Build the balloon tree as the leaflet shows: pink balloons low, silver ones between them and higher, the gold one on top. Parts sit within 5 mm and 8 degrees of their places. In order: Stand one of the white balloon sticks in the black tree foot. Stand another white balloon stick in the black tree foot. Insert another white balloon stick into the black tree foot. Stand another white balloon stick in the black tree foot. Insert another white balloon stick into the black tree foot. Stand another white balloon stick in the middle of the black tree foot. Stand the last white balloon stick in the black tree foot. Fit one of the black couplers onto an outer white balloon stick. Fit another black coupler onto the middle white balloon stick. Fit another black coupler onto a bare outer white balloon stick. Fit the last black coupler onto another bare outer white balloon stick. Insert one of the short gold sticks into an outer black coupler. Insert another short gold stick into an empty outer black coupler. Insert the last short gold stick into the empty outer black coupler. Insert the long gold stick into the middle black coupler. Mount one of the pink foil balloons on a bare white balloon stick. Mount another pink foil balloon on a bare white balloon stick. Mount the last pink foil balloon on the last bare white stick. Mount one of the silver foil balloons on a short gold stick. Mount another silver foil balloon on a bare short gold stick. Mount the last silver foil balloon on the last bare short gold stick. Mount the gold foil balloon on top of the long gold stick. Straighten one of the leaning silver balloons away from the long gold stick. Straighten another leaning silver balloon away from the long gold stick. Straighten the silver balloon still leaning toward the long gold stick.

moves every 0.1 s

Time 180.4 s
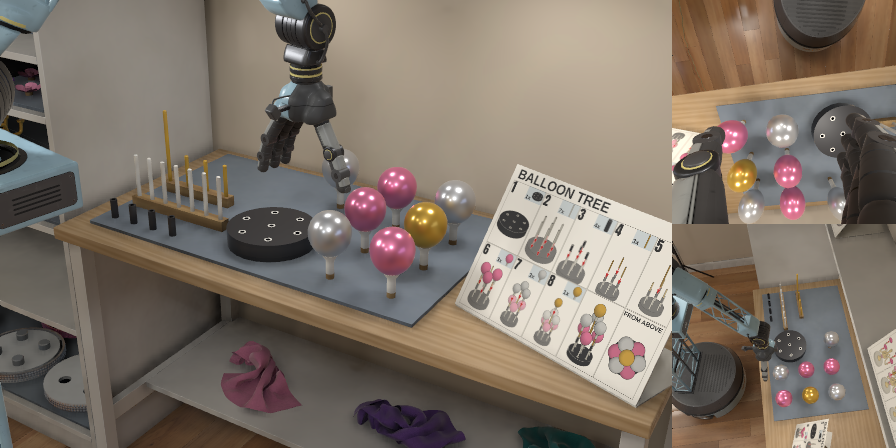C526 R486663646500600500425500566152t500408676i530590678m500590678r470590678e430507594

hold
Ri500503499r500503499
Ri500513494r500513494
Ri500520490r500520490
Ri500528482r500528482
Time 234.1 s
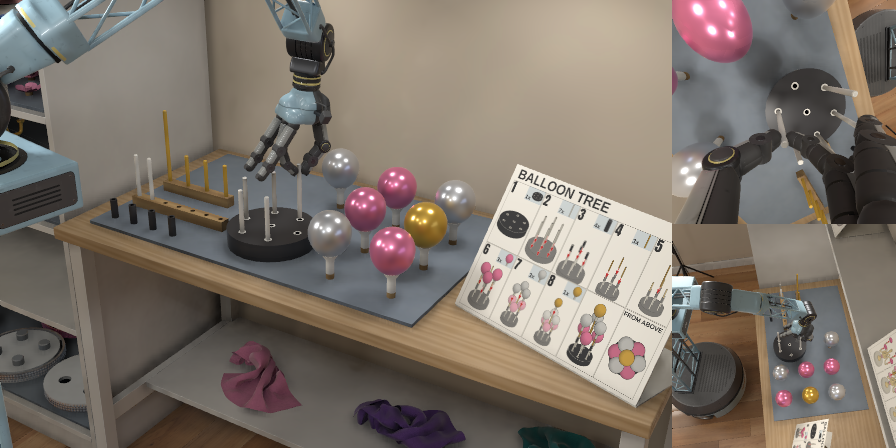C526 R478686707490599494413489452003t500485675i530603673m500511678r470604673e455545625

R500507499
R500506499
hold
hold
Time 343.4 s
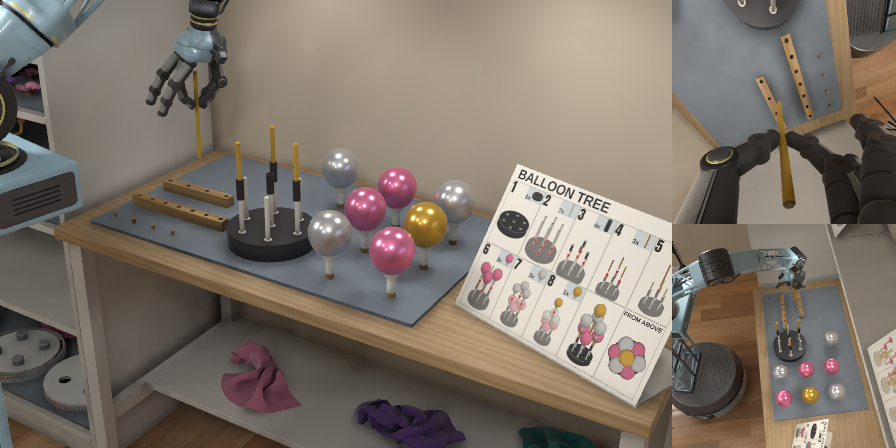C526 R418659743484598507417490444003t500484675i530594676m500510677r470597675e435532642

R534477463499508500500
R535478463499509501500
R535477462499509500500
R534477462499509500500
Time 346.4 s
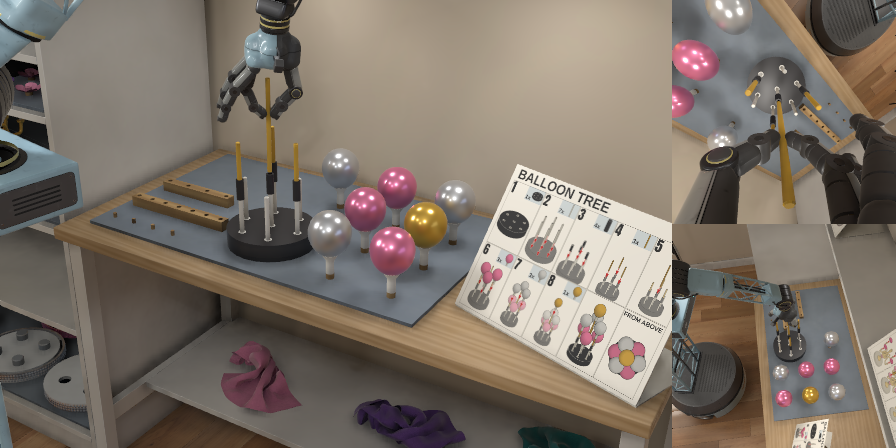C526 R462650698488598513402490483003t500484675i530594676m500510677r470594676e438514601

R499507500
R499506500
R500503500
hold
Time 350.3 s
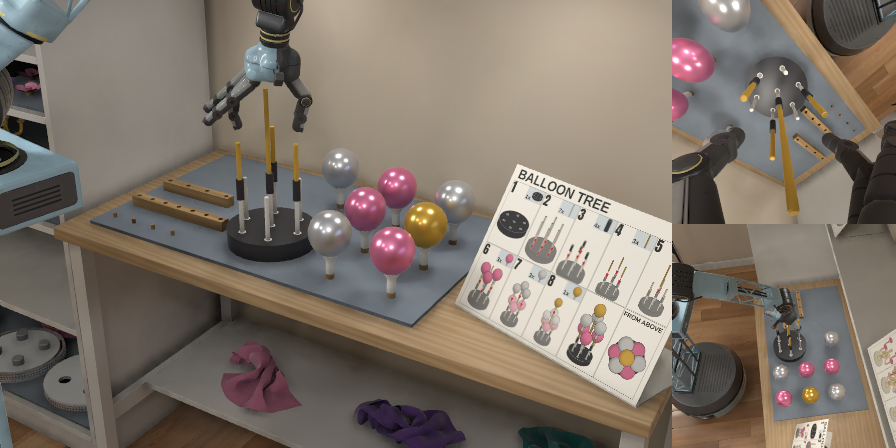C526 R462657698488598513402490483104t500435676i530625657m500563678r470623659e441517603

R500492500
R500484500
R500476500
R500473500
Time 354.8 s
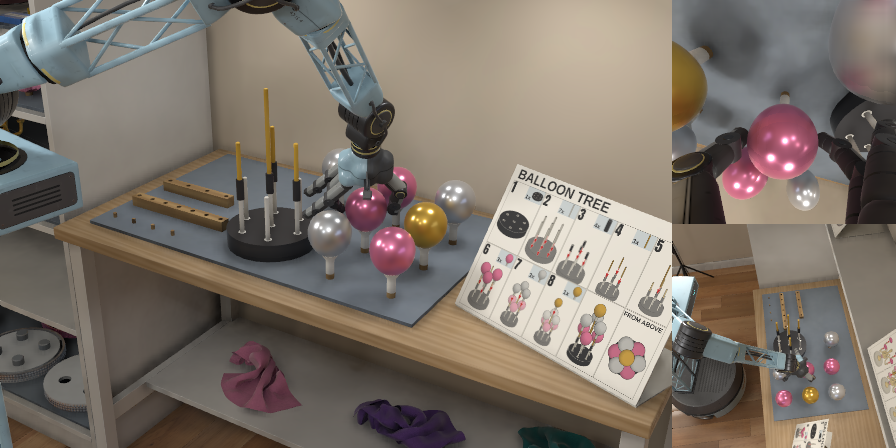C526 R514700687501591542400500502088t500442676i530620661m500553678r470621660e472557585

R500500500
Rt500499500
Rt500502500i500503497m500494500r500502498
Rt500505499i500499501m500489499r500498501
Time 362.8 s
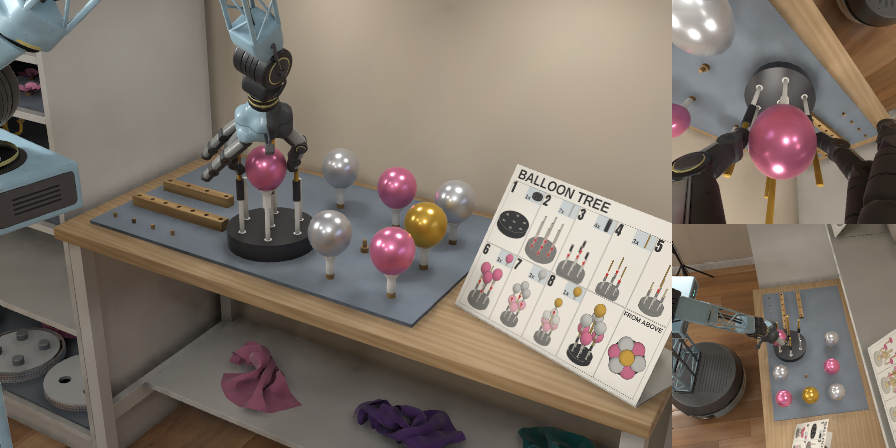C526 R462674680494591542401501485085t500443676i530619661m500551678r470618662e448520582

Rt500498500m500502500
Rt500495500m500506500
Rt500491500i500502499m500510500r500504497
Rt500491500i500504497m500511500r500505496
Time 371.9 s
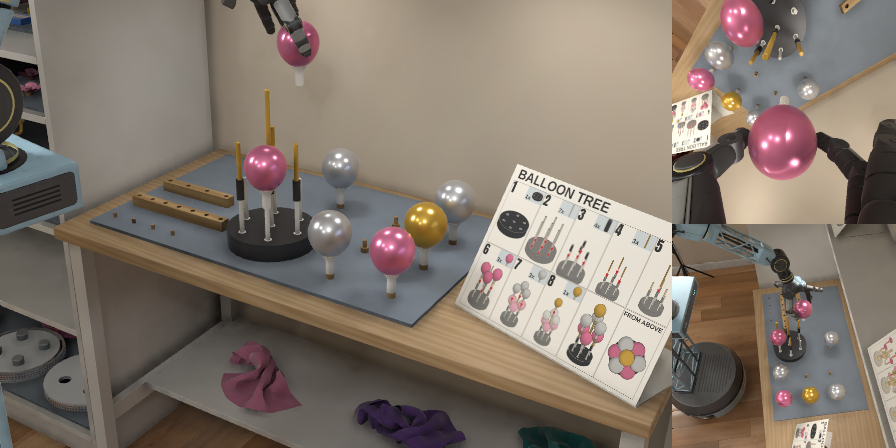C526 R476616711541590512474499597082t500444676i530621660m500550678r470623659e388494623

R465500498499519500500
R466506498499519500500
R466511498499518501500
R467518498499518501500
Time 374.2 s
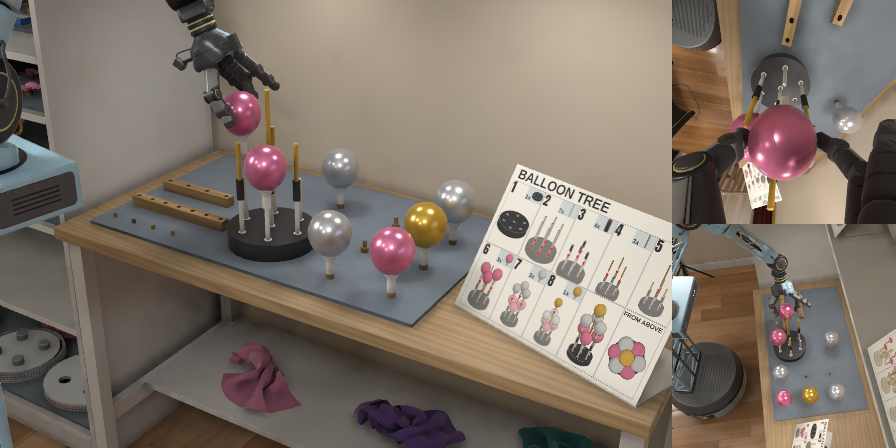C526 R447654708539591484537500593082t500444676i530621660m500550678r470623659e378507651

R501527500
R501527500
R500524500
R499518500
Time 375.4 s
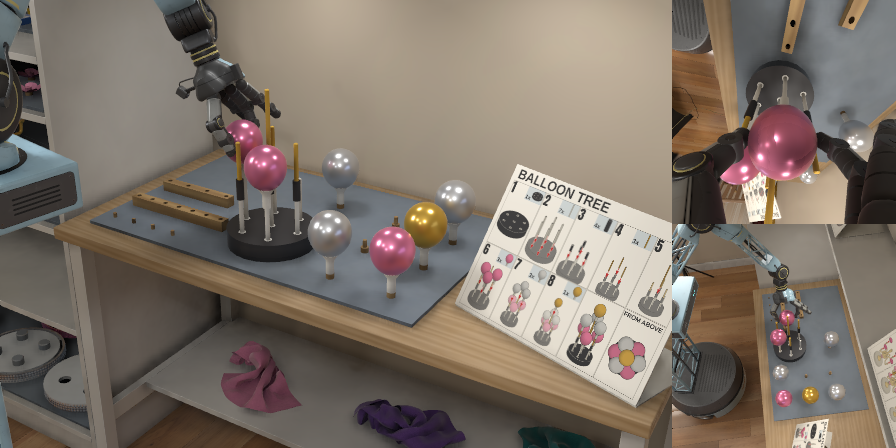C526 R447670708539591484537501593082t500444676i530621660m500550678r470623659e380516661

R500510499
R500509500
R500506500
R500504500
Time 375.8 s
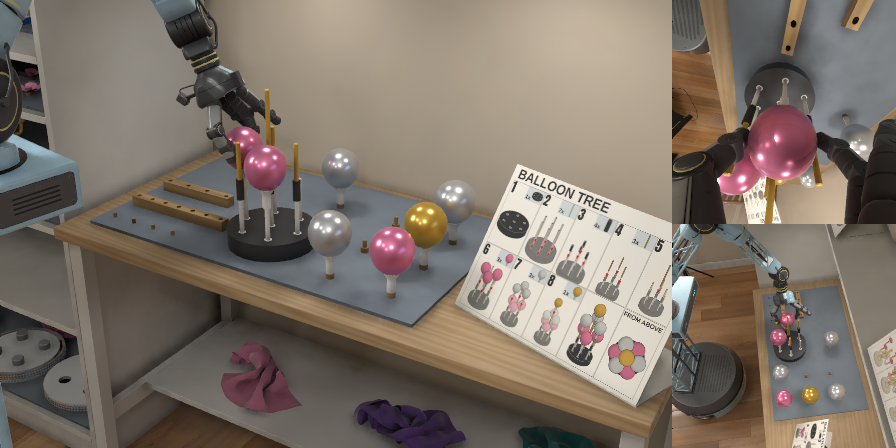C526 R447674708539591484537501593082t500444676i530621660m500550678r470623659e380518663

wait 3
Ri500501499
Rt500501500i500501500m500499500
Rt500499500m500501500
Ri500501499
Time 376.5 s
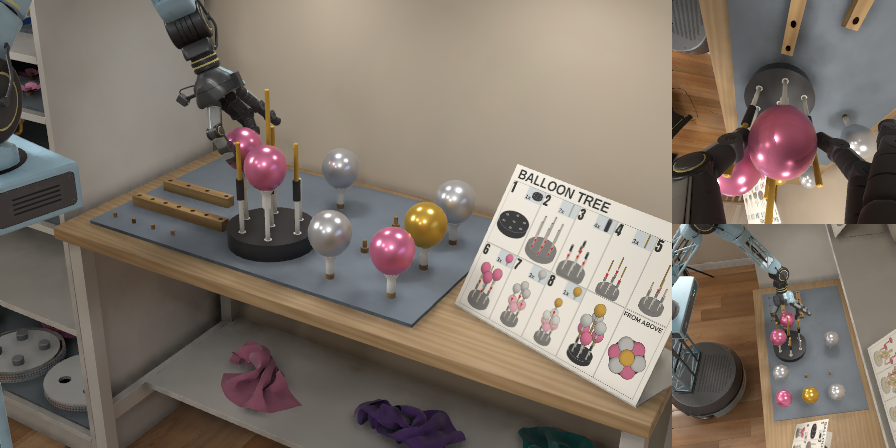C526 R447674708539591484537501593083t500444676i530620661m500550678r470623659e380518663

Rt500498500i500501500m500502500
Rt500498500m500502500
Rt500495500m500505500
Rt500491500i500501499m500510500r500501499
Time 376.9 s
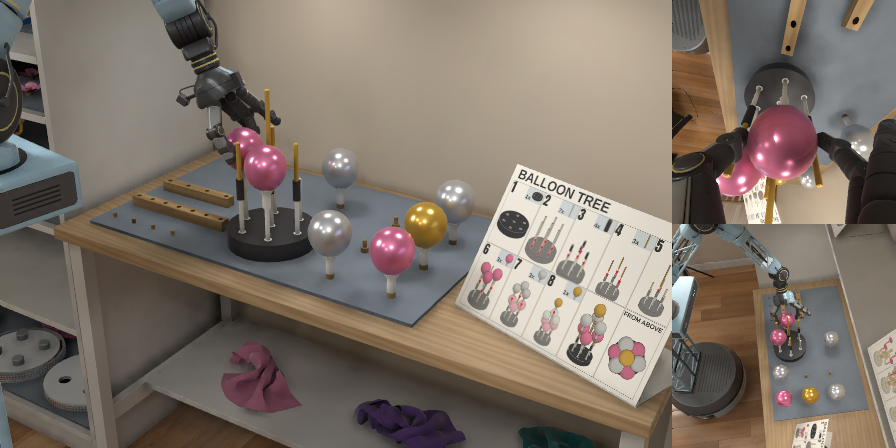C526 R447674708539591484537501593089t500441676i530620661m500554678r470623659e380518663

Rt500491500i500503497m500511500
Rt500494500i500504496
Rt500498500i500504496r500502498
Ri500505496
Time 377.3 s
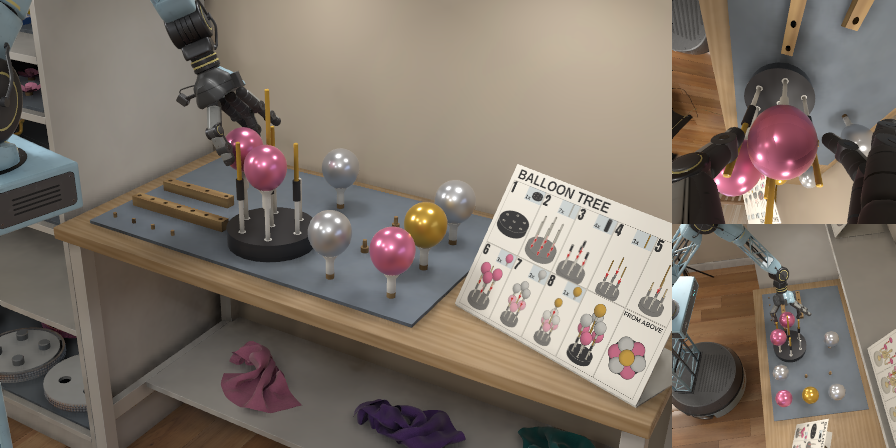C526 R447674708539591484537501593105t500434676i530620661m500563678r470622659e380518663

Ri500503497
Ri500505496r500503497
Ri500502498
hold
Rr500504496
hold
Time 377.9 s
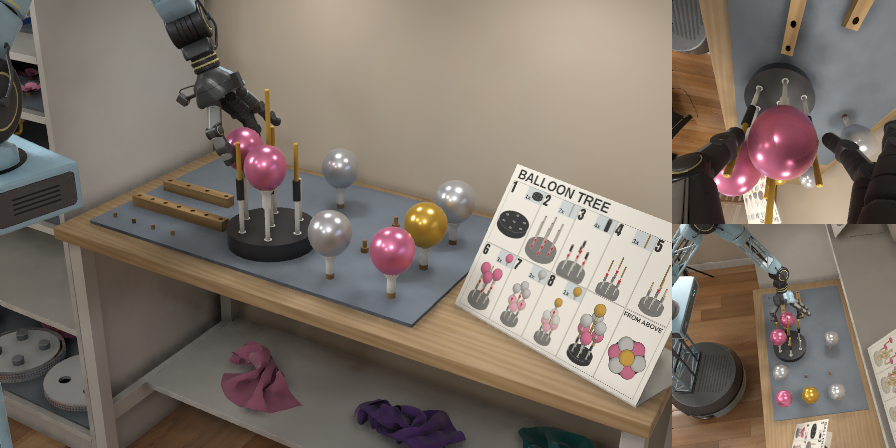C526 R447674708539591484537501593105t500435676i530624657m500563678r470622659e380518663

R500496500
R500488500
R500479499
R501471499500501500500
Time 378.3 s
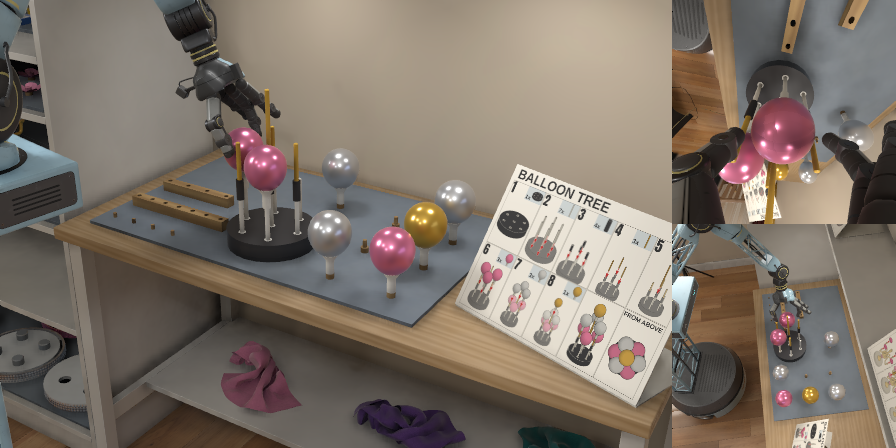C526 R447669708539591484536501593105t500435676i530624657m500563678r470622659e379516661

R506466495500504500500
R514461488500509500500
R525462478500512500500
R533468471499514500500
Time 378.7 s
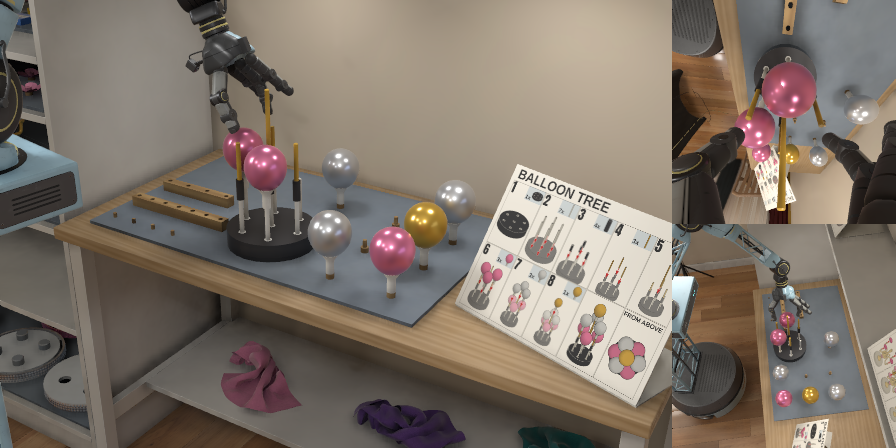C526 R454653702536591480548500588105t500435676i530624657m500563678r470622659e381508651

R538476467499514500500
R541483466500515500500
R542488464500515500500
R543493462499515500500
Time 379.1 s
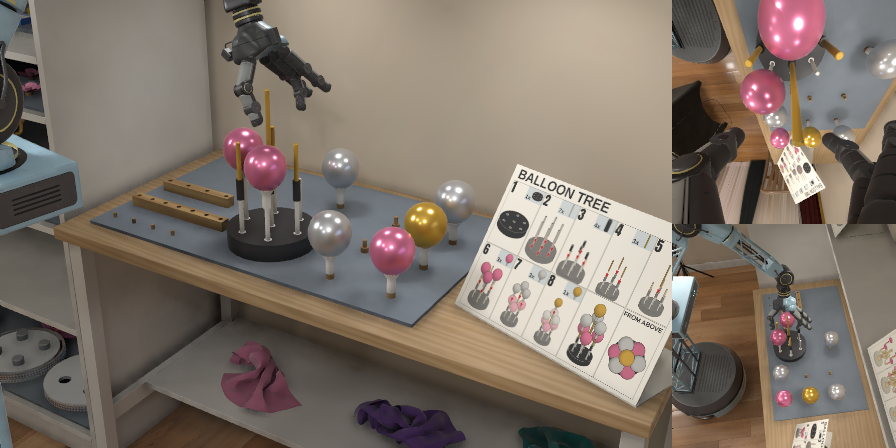C526 R471646688531591472566501575105t500435676i530624657m500563678r470622659e388506646

R543497463499514499500
R543500463500514499500
R543502463500513499500
R543506463500513500500
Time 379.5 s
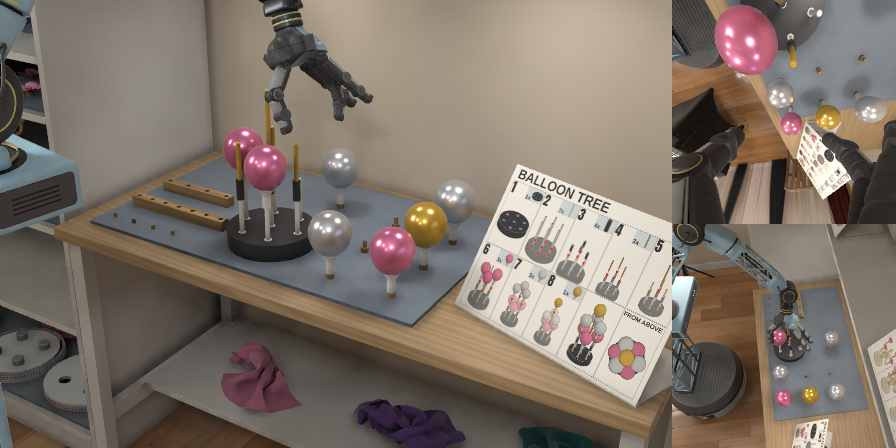C526 R489646673525591466579501561105t500435676i530624657m500563678r470622659e397509645

R542510463500514500500
R542513463500514499500
R541516464500513499500
R539520466500513500500
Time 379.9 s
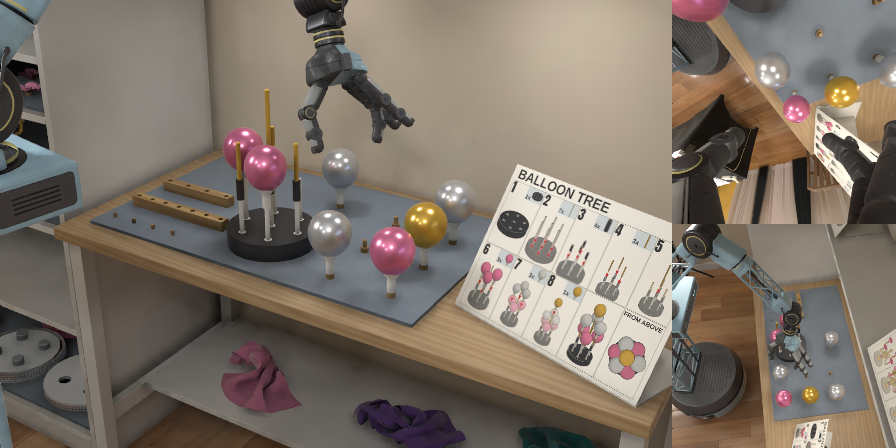C526 R507652658518591462590501544105t500435676i530624657m500563678r470622659e411516646

R538525467500513500500
R536529468500512499500
R533535471500512499500
R529540474500511499500
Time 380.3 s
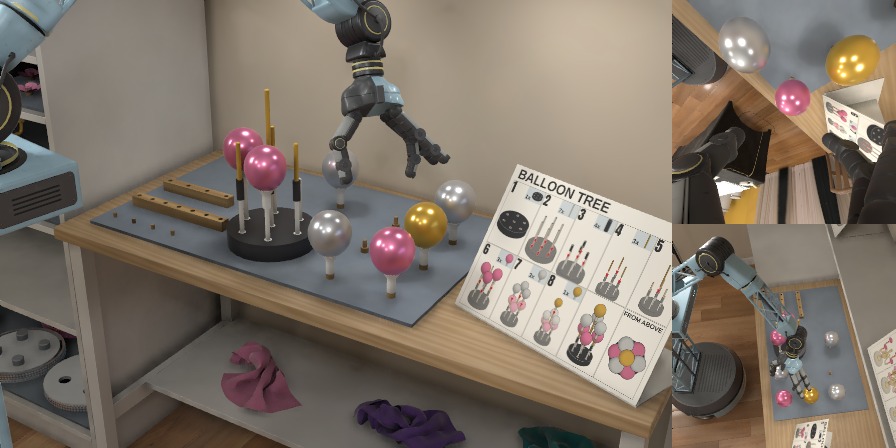C526 R521665646510591459596501526105t500435676i530624657m500563678r470622659e426528647

R523544480500509499500
R516543486500507499500
R510539492501506499500
R505533496501504499500
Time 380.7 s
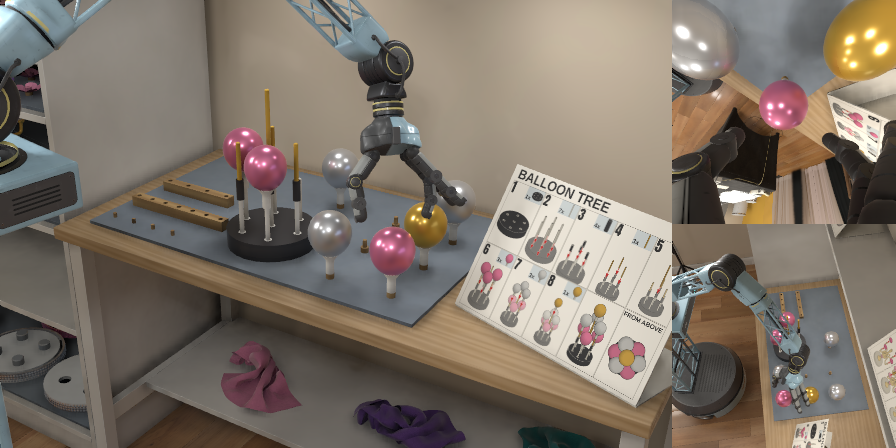C526 R528682640506591458599500516105t500435676i530624657m500563678r470622659e438542649

R502525497
R500517499
R500509501500500499500
hold
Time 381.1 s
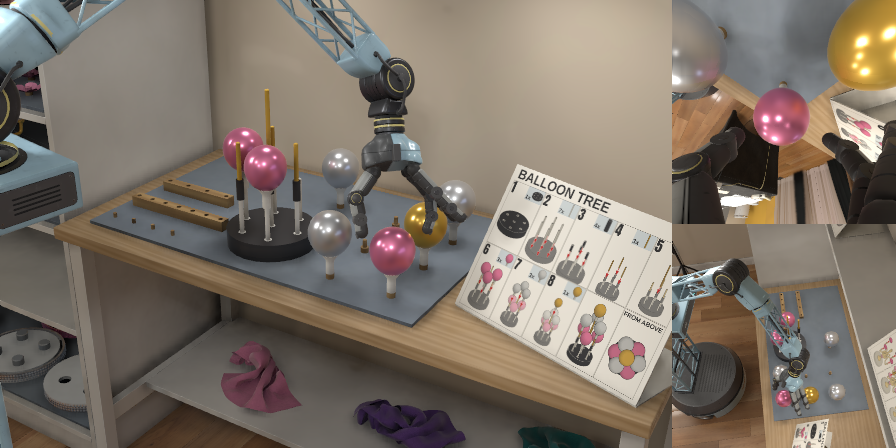C526 R528689640506591458599500515105t500435676i530624657m500563678r470622659e441548650

R500500500500500500500
hold
hold
hold
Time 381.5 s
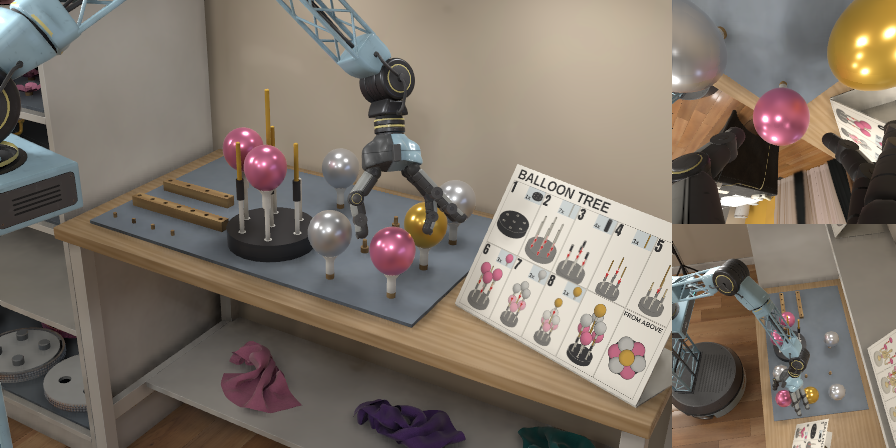C526 R528689640506591458599500515105t500435676i530624657m500563678r470622659e441548650

R499506500t500502500m500499500r500503498
R498512499t500505500m500495500
R498517498t500508500m500492500
R499518499t500506500m500497500
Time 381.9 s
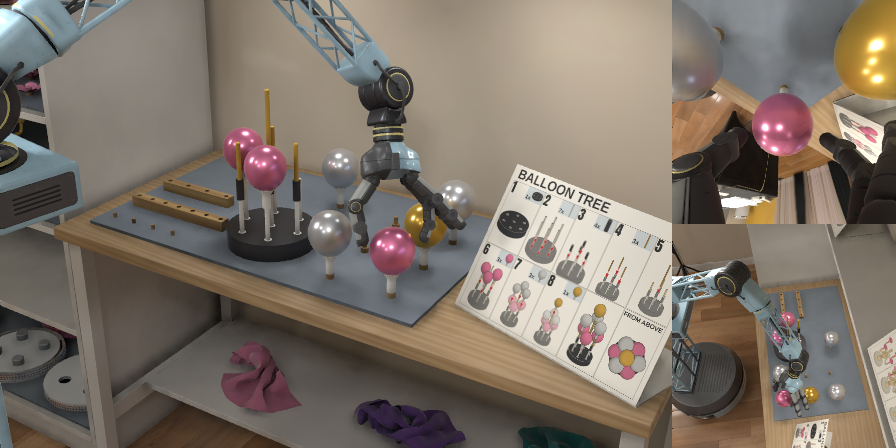C526 R528694639506591458599500515095t500439676i530624657m500558678r470624657e442550651

R499517499t500502500i500499501m500496500r500499501
R499515500t500496500i500501500m500499500r500501500
R500510500t500499500m500496500
R500506500t500503500m500495500
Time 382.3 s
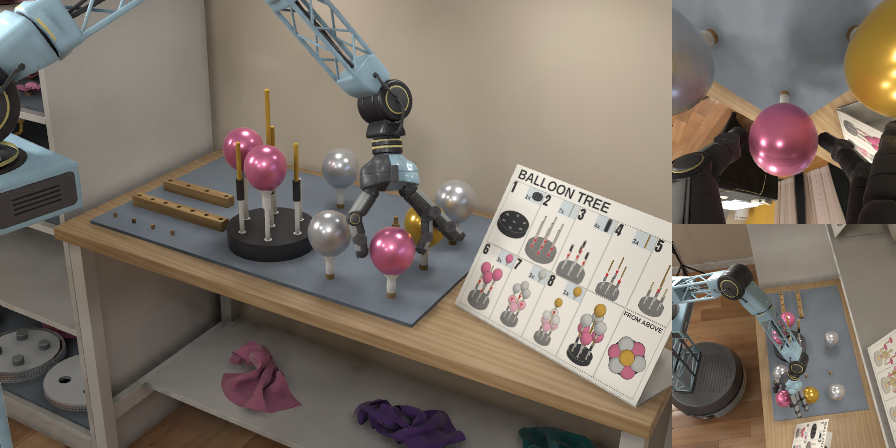C526 R527699639506590458599500515093t500439676i530625657m500555678r470625657e443554652

R500503500t500505500
hold
Rt500504500
hold
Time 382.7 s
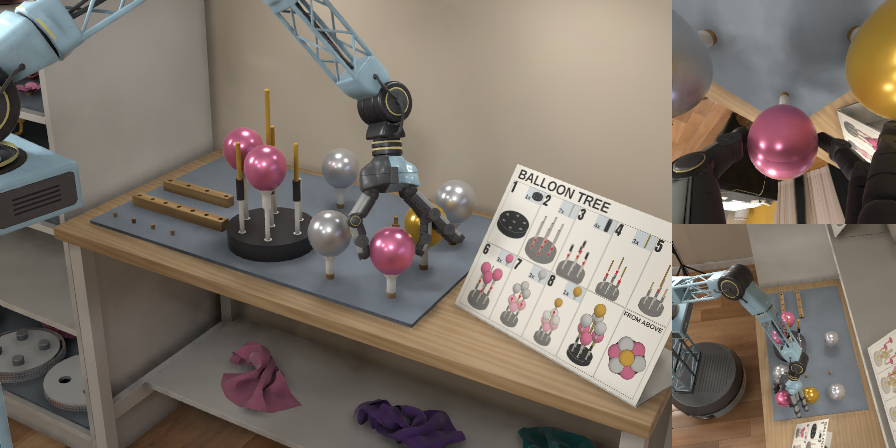C526 R527700639506591458599500515086t500443676i530624658m500552678r470624658e444555653

hold
Rt500499500m500498500
Rt500502499i500499501m500493499r500499501
Rt500505499i500495504m500488499r500495504
Rt500507499i500491508m500488499r500491508
Rt500508499i500491507m500489499r500491507
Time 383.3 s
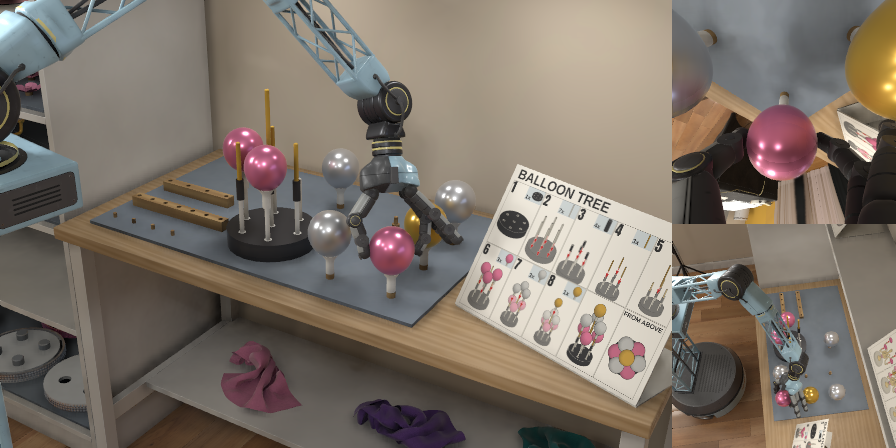C526 R527700639506591458599500515082t500444676i530619662m500549678r470619662e444555653

R500498499t500505500i500492506m500493500r500492506
R500492499t500503500i500494505m500495500r500494505
R500483500t500502500m500496500
R500474501500501500500t500501500i500499500m500497500r500499500
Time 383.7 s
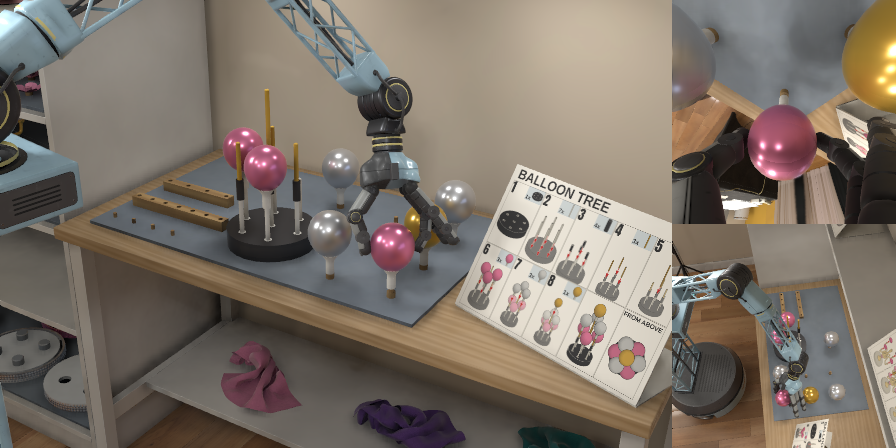C526 R527697639507591458599500515081t500445676i530611668m500549678r470611668e443553652

R499467501i500505496m500498500r500505496
R497459504500504501500
R494452509500507501500m500499500
R490450516500510500500t500500501i500504497r500504497
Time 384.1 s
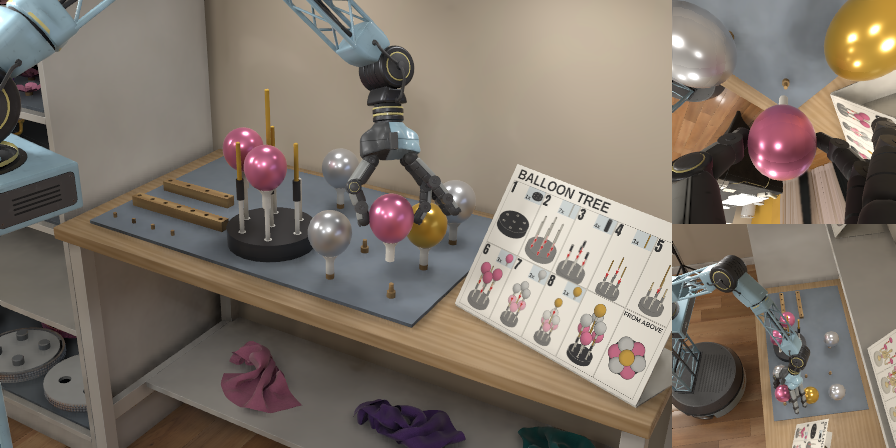C526 R526680641504591458600500510081t500444676i530616664m500549678r470616664e438543650

R485452523499512500500i500504497r500504497
R481457529499513501500i500504497r500504497
R478462534500514501500t500501500i500503497r500503497
R475468538500515501500
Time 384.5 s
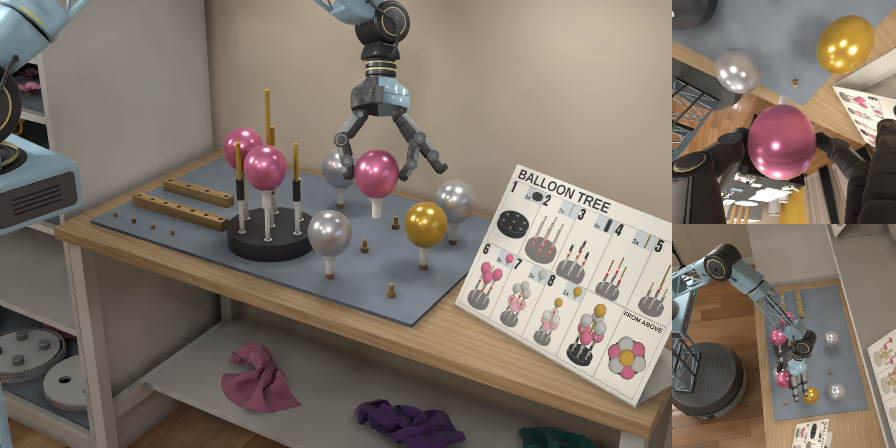C526 R518662652497591458600500492082t500444676i530620661m500550678r470620661e429535651

R474472541499516500500t500502500i500500499m500498500r500500499
R472478543499517501500i500499501r500499501
R471481544500517501500i500498502r500498502
R471484544500517501500i500499501r500499501
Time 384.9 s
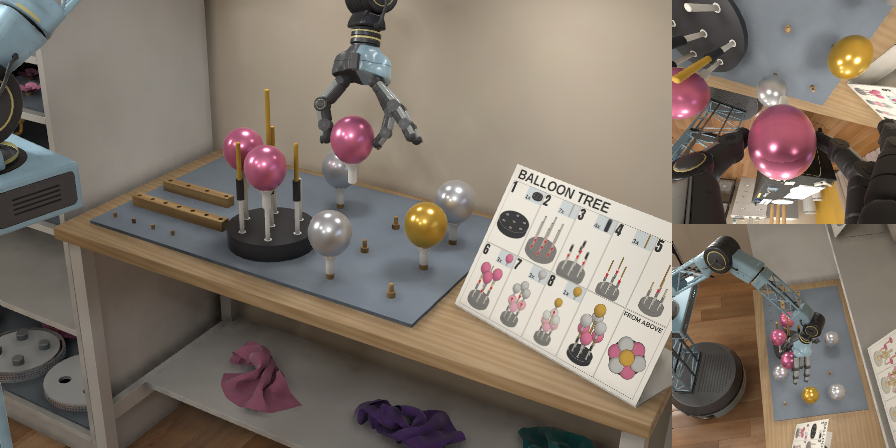C526 R508653667488591459596500472082t500444676i530620661m500550678r470620661e423534656

R470487545500517500500t500501500
R470491546500518501500i500501499m500499500r500501499
R469493545500518501500i500502499r500502499
R470496545500518501500i500502498r500502498
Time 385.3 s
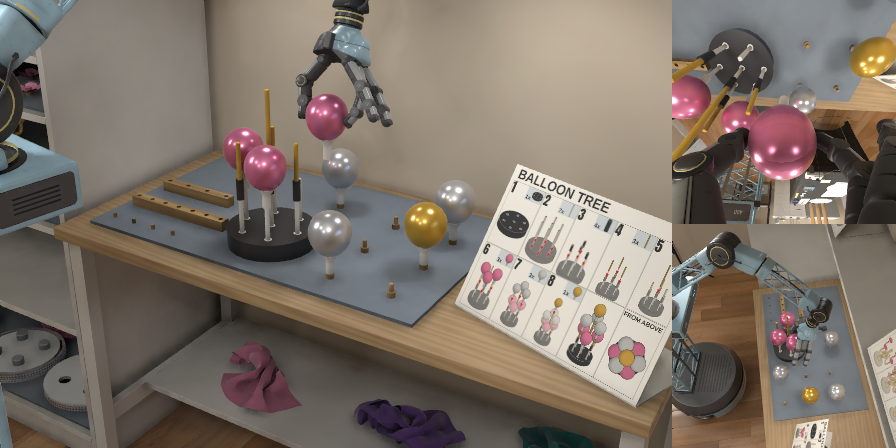C526 R493647688477590464584499446082t500444676i530620661m500550678r470620661e418535661

R471498544500518500500
R474501539501517500500i500501499r500501499
R479503531501515501500
R486504520501512501500i500506495r500506495
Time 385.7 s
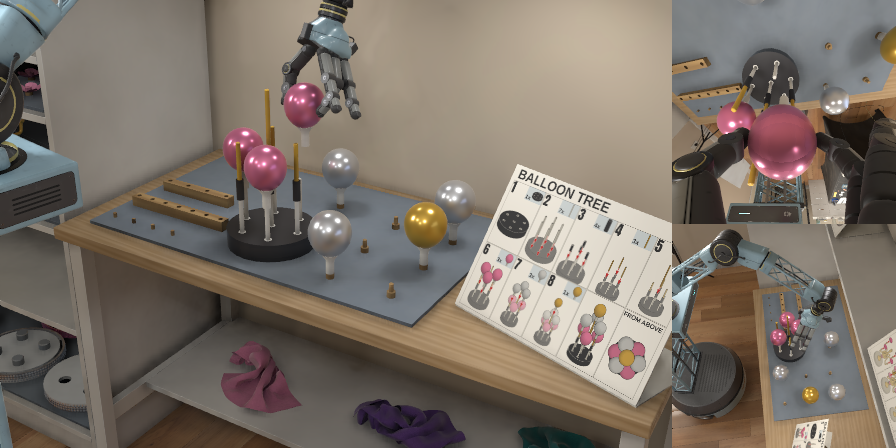C526 R482647703471591469571499429082t500444676i530618663m500550678r470618663e415538666

R492505512500509501500
R496507506500505500500
R499508502i500502498r500502498
R500506500501501500500
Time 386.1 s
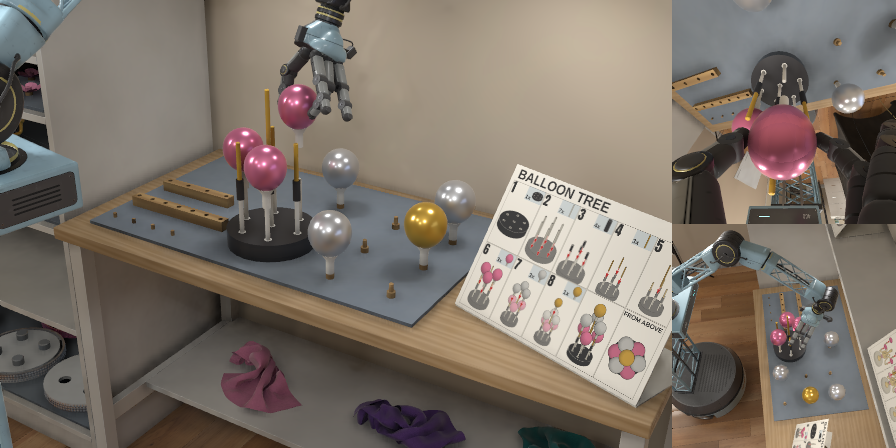C526 R479650708467590473563499422082t500444676i530623659m500550678r470622659e415540667

hold
hold
hold
hold
hold
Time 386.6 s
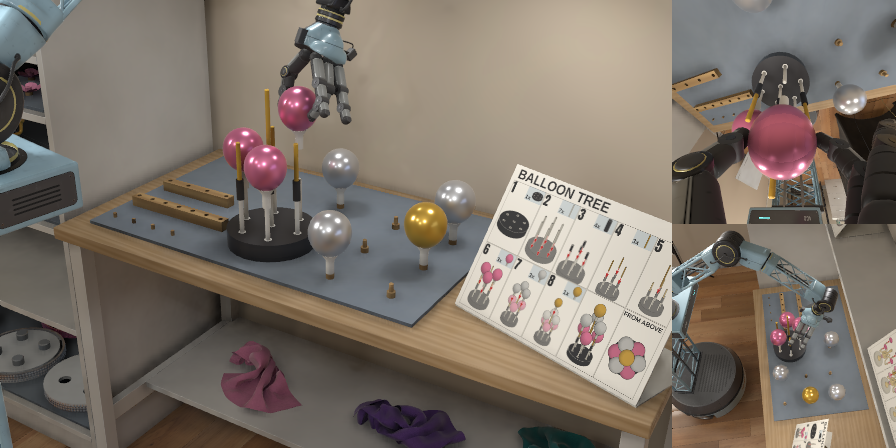C526 R479650707467591474562500422082t500444676i530620661m500550678r470620661e415540667

hold
R500508499
R500517499
R500525499
R500527500
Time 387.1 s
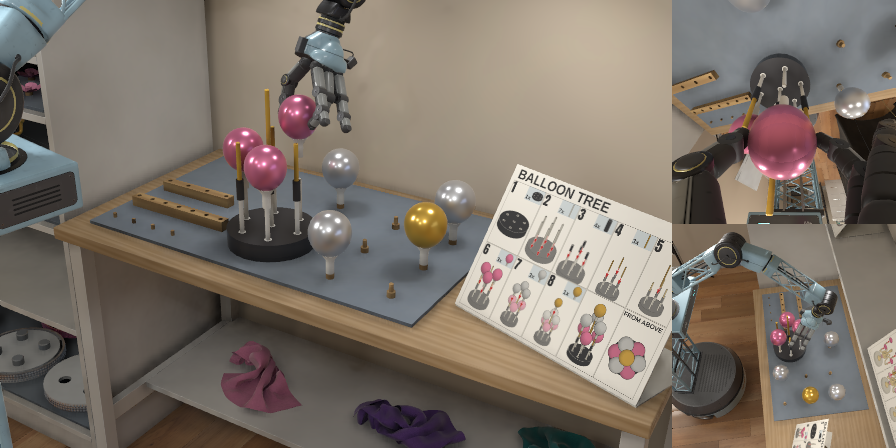C526 R479656707467590473562500422082t500444676i530620661m500550678r470620661e416543668

R500526500
R500524500
R500519500t500500499
R500513500
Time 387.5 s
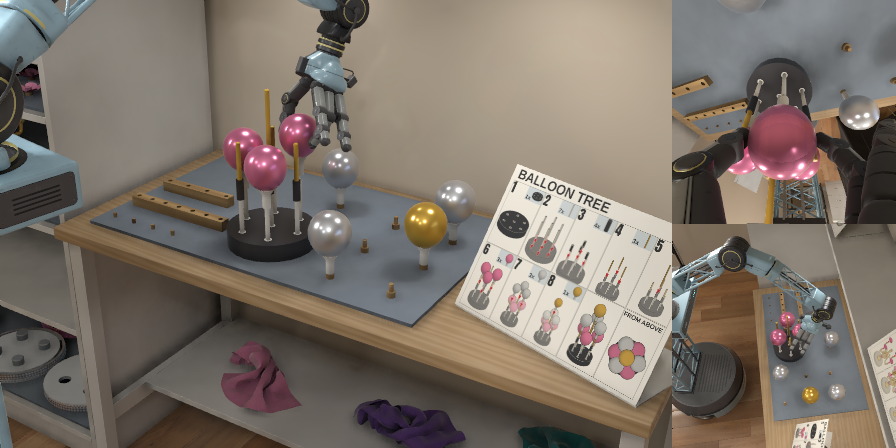C526 R479665707467590473562500422082t500444676i530620661m500550678r470620661e418548670

R499509500
R499506500
R500503500
hold
